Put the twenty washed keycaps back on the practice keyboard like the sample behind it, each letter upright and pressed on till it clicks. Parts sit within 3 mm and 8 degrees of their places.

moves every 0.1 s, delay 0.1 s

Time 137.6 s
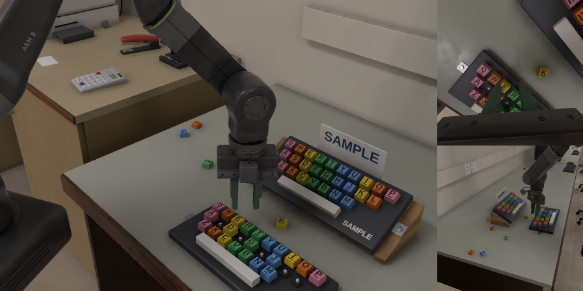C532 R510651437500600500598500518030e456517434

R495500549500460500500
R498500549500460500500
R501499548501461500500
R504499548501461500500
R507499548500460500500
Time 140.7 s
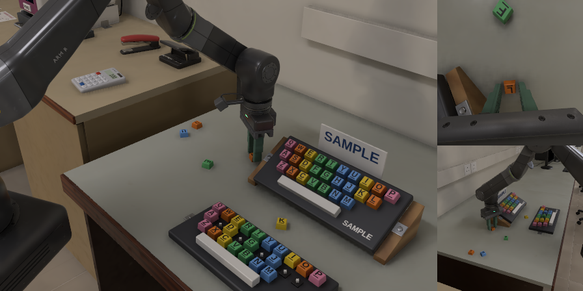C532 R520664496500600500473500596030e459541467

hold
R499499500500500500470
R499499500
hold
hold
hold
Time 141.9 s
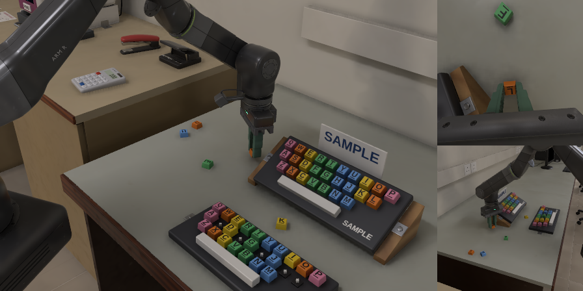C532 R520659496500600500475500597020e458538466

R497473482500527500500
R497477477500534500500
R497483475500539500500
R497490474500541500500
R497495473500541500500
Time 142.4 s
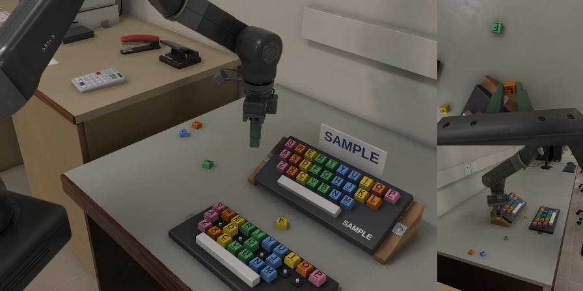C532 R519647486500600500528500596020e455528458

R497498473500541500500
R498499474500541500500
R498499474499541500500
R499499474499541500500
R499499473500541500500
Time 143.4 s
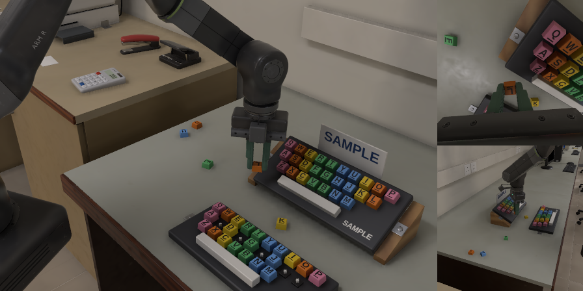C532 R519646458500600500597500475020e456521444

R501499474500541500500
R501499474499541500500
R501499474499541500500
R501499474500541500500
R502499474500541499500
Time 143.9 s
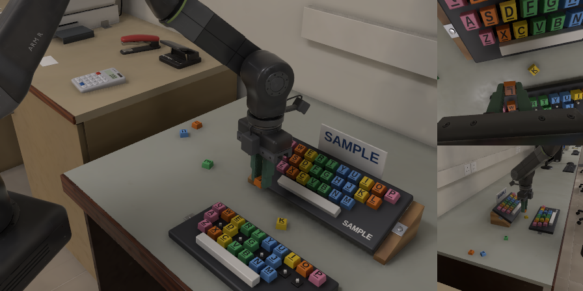C532 R520646444500600500553500415020e457519437

R503499474500541499500
R503499474500541500500
R503499474500541500500
R503499475500542500500
R504499475500542500500
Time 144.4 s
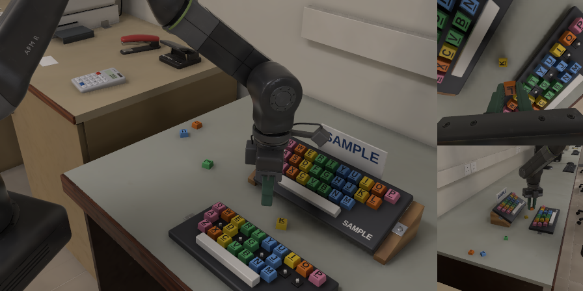C532 R522646430500600500479500402020e459519429

R504499475500541500500
R504500475500541499500
R504500474500541499500
R505499474500541500500
R506499475500541500500
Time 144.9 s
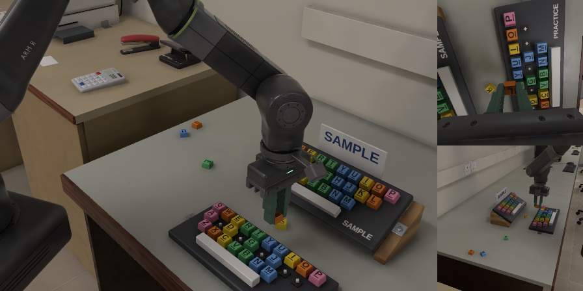C532 R525646417501600500417501444020e462519422

R506499475500541500500
R506499475500541500500
R506500475500541500500
R506503475499541500500
R507506476499540500500
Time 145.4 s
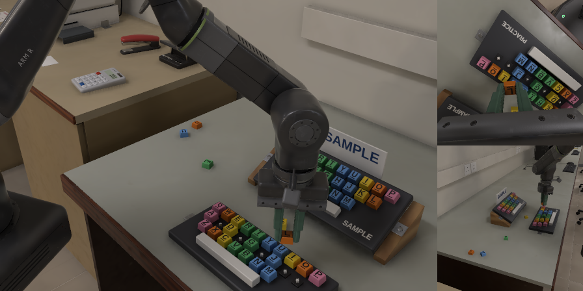C532 R529646403500600500401500517020e465521414

R506512478500536500500
R505516482500530499500
R503515488500521499500
R502510493500513500500
R501505497500506500500
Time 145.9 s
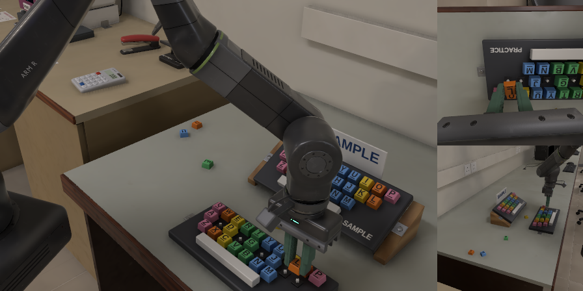C532 R532653393500600500428500570020e470527409

hold
hold
hold
R499499500
hold
R499501500
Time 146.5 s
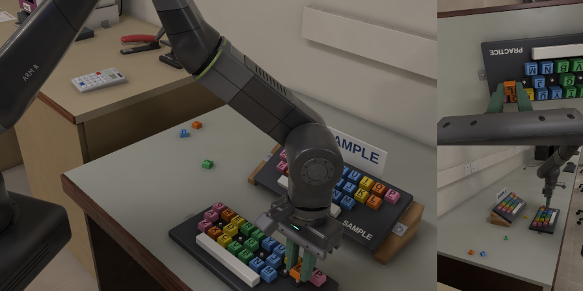C532 R533654392500600500432500573020e471528408

R499505501
R499508501
R499508501
R500507500
R499508500
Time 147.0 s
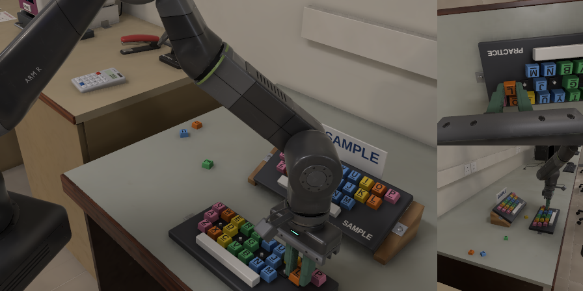C532 R533657392500600500432500573020e472530408

R499508500
R499509500
R499510500
R499511500
hold
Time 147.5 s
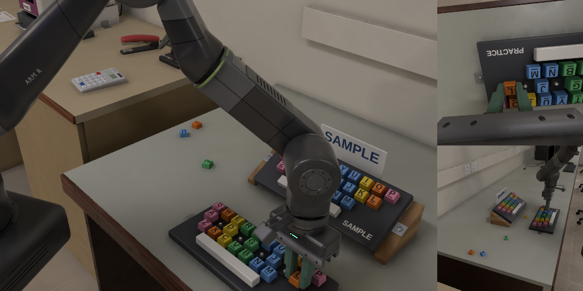C532 R533659392500600500432500573020e473531409

hold
R499505500
R499500500500500500510
R499498500500500500504
hold
hold
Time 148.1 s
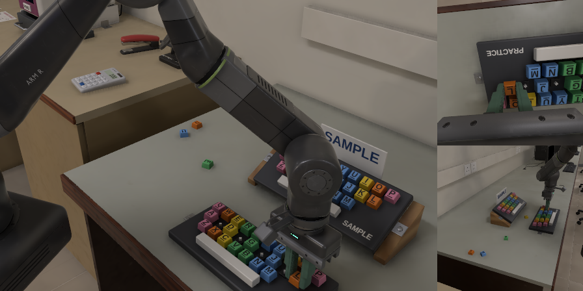C532 R533659392500600500432500574021e473531408

R499497500
R499491500
R498484502500500500506
R496482508500498500500
R494484516500495500500
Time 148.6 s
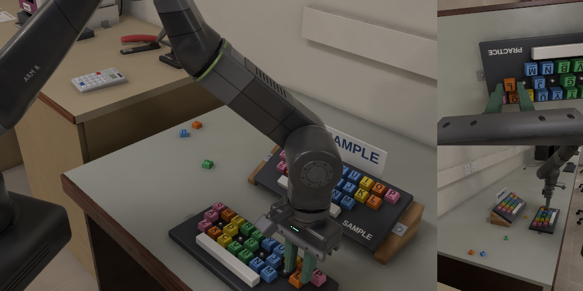C532 R532654392500600500432500573025e471529409

R490490529500490500500
R485495542500486500500
R481498553500483500500
R480499559500481500500
R479500562500480500500
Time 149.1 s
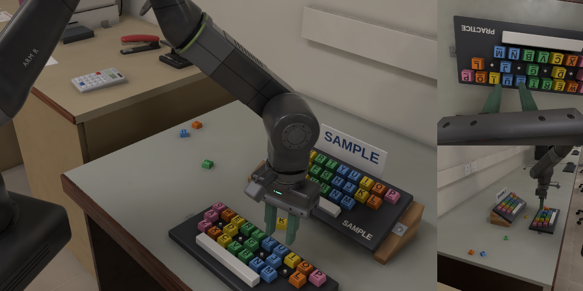C532 R525650413500600500417500555030e465522419

R478500562500480500500
R478499561500480500500
R479499561500481500500
R479499561501481500500
R478499561501480500500
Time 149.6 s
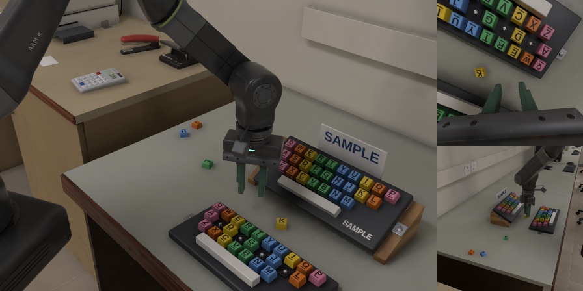C532 R513651449500600500402500518030e456519441

R478499561501480500500
R478500561500480500500
R479500561500480500500
R479499561501480500500
R478499561501480500500
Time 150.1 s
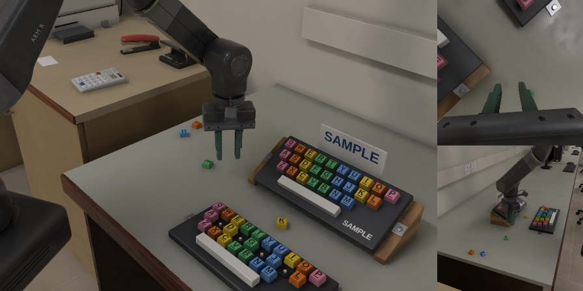C532 R502651479501600499401501484030e448520455

R478499561500480500500
R479499561500481500500
R479500560501481501500
R479501560501480501500
R479503559501481500500
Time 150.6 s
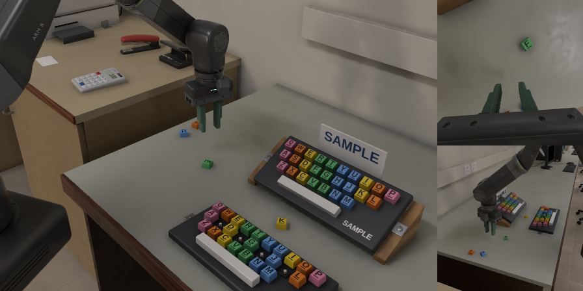C532 R491651512500600500414500450030e439526471

R481509553501483500500
R484515544500486500500
R489515530500490500500
R493510518501494500500
R497504507501497500500
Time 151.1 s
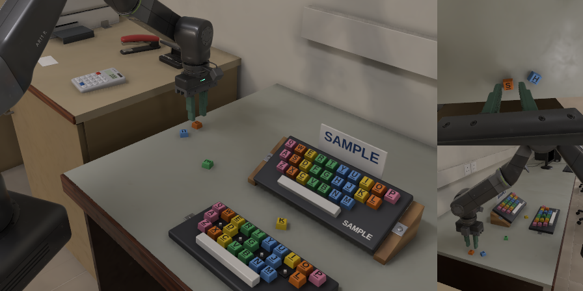C532 R483657535500600499430500429030e434536485

hold
hold
hold
hold
R499506500
R499513500500501500500
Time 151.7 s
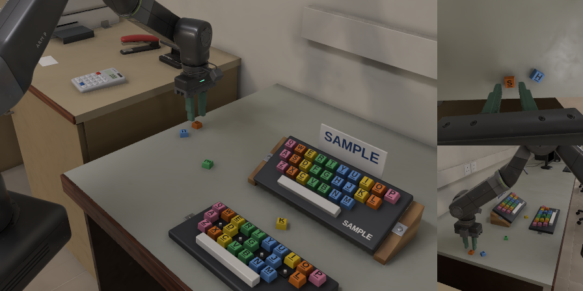C532 R482658537500600500431500428030e434538487

R499515500
R499511499
R500506499
R500503499
hold
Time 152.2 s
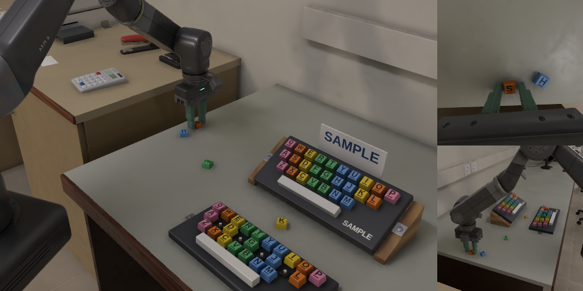C532 R482664537500600500430500428030e435541489

hold
R499499500500500500470
hold
hold
hold
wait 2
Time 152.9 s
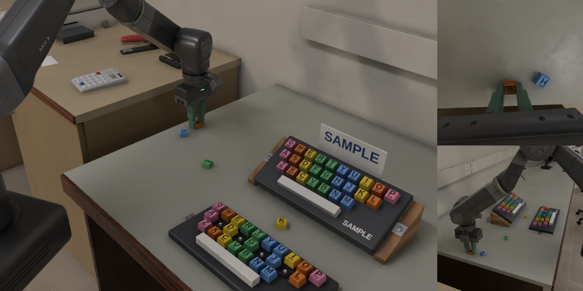C532 R482664537500600500430500428020e435542489

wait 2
R499493499
R499486498
R500478491500497500500
R502475482500493500500
R504475469500488500500
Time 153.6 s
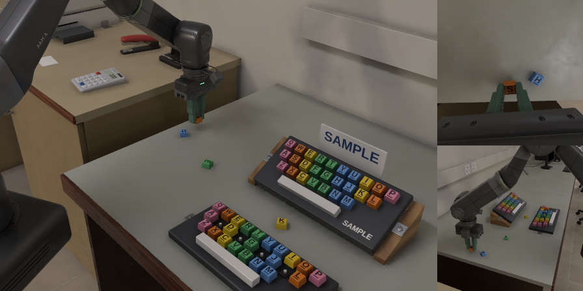C532 R483658534500600500432500426020e434538487

R506478457500483500500
R508484445500478500500
R508492438500475500500
R508497436500475500500
R508499436499475500500
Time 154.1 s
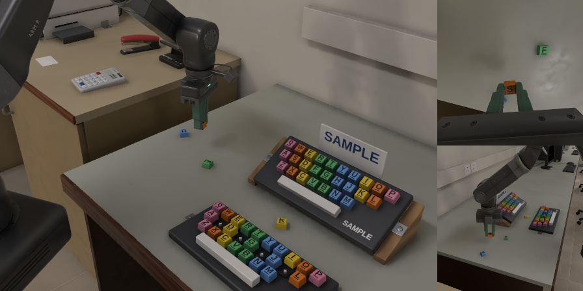C532 R487650508500600501464501407020e436524472

R508499436499474500500
R508499436499474500500
R509499436500474500500
R509499436500474500500
R508499436499474499500
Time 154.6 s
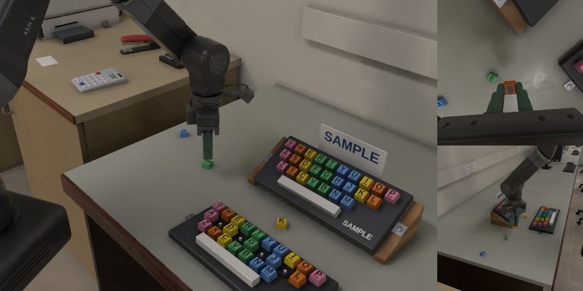C532 R492650474500600501510501401020e442516455

R508499436499474499500
R508499436499475500500
R508501437499475500500
R507504445500477500500
R506507455500481499500
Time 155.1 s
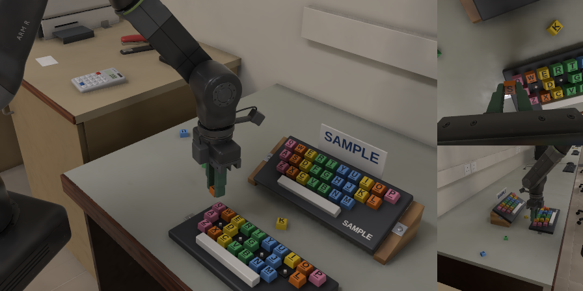C532 R497650440500600500554500416020e448513438

R504509468499487499500
R502508481499492500500
R501505492
hold
hold
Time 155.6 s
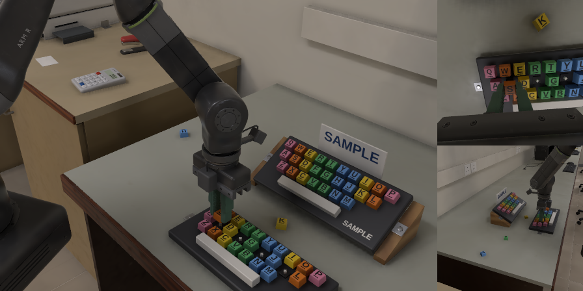C532 R500654428500600500568500426020e454515430

R499499500
hold
R498502500
R498504500500499500500
R498505500
R499503499500500499510
R499501499500500499504
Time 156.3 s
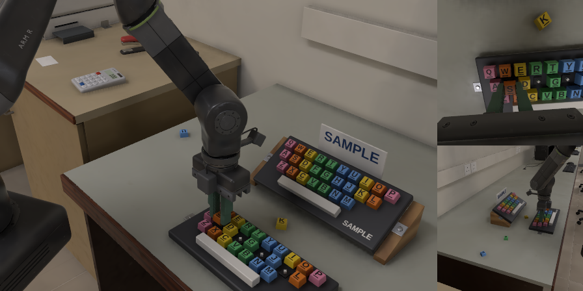C532 R499656428500600500568500427020e455515431

R499500500
hold
hold
hold
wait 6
R499497500
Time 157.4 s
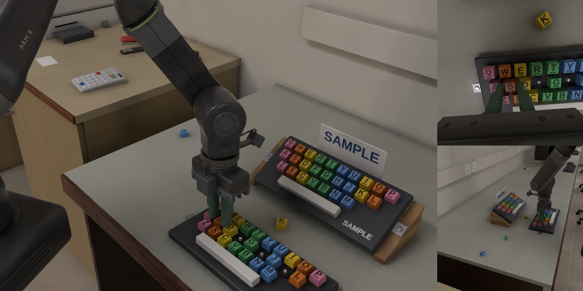C532 R499656428501600500568500427024e455516431

R499495500500500500483
hold
hold
R500499500
hold
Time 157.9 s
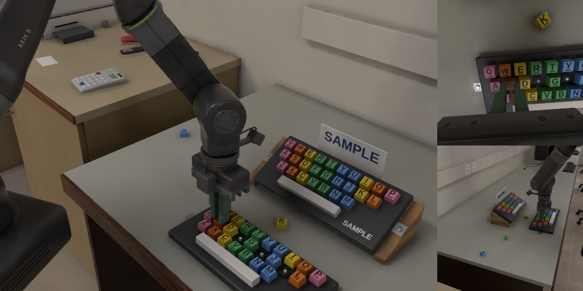C532 R499655428500600500568500427004e454515431

hold
R499500500
R499502500
R499504500
R499506500
R499506500
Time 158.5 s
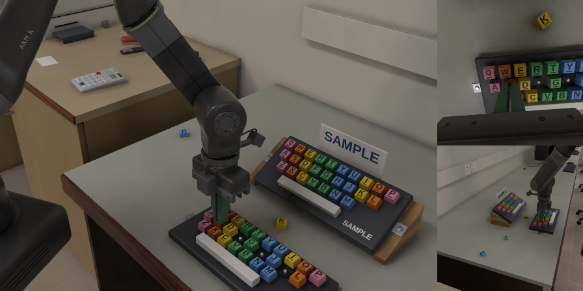C532 R499656428500600500568500427004e455516431

R499509500
R499512500
R499512500
hold
hold
R499506500
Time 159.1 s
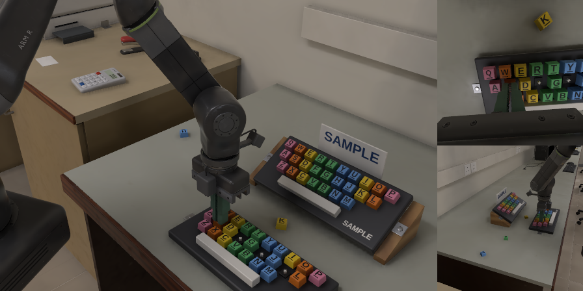C532 R499656428501600500568499427004e456516431

R499501500
R499493500
R499485501500501500526
R498484506500504500500
R497489515500509500500
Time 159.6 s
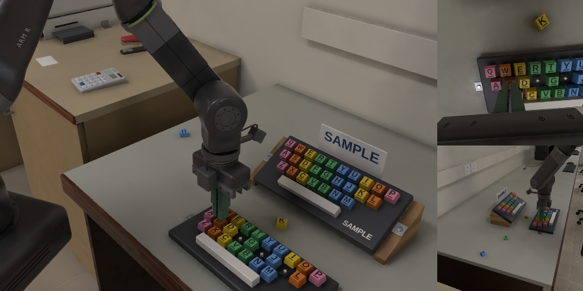C532 R499653428500600500567500426004e453514430

R496495527500516500500
R494498539500522500500
R493500548500528500500
R492500554500532500500
R492500556501534500500
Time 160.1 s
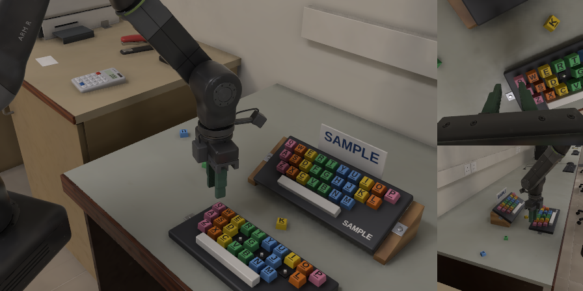C532 R497651447500600499535500406030e449513439

R492500556501534499500
R493501556500534500500
R493503555500534500500
R493510549501530500500
R494514540501525500500
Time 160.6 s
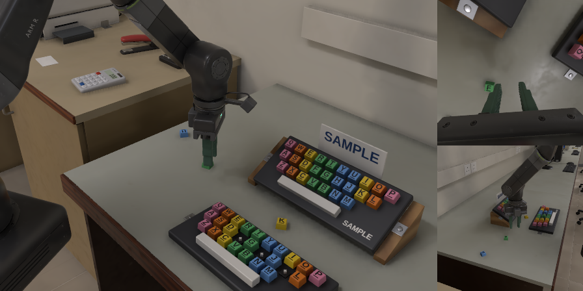C532 R493652477500600499474499404030e444517455

R496514527501517500500
R497510516501510499500
R498505507501505499500
hold
hold
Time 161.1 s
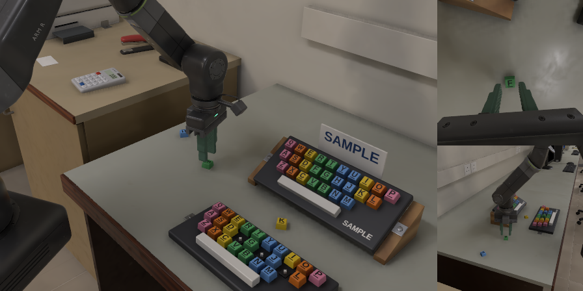C532 R491658488500600500452500412030e444523464

hold
hold
R499506500
R499513500
R499514500500501500500
R499510499
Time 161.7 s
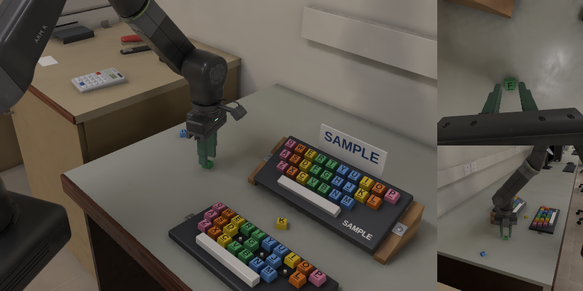C532 R491662488500600500452500412030e445525465

R499506499500500500500
R499503499
hold
hold
R499500500500500500470
hold
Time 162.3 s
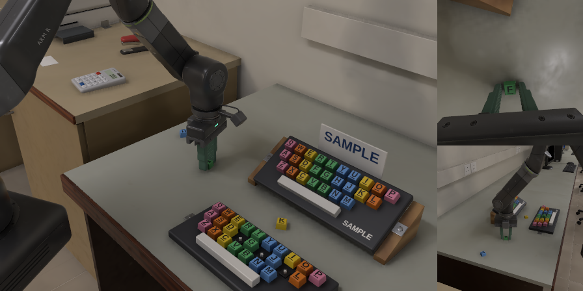C532 R491664488500600500452500412030e446527467

hold
hold
hold
hold
R499492499
R499485498
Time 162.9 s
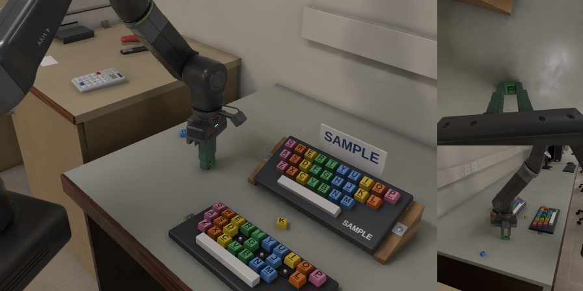C532 R491664488500600500452500412020e447527467

R500479493500497500500
R502475485500492500500
R506474473500486500500
R508478462500481500500
R510486453500477500500
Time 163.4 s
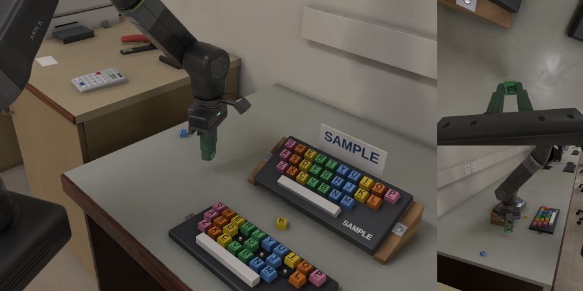C532 R493653480500600500466500406020e444518456

R512492447500474500500
R513496445499472500500
R512499444499471500500
R512500445500471499500
R512499444500472499500
